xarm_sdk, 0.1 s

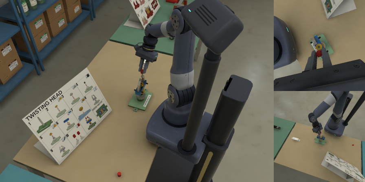R 332 -96 227, 3 39 -92, 100 -8 0, 17. Base. Camera -175 802 1152, 35 -59 -73, -85 -52 0
arm.set_servo_cartesian([331.8, -95.7, 227.1, -179.8, -22.7, 85.5])
arm.set_gripper_position(132)
base.move(0.0, 0.0, 0.0)

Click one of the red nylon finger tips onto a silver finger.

arm.set_servo_cartesian([332.0, -95.6, 219.9, -179.8, -22.8, 85.5])
arm.set_gripper_position(0)
base.move(0.1, 0.1, 0.0)
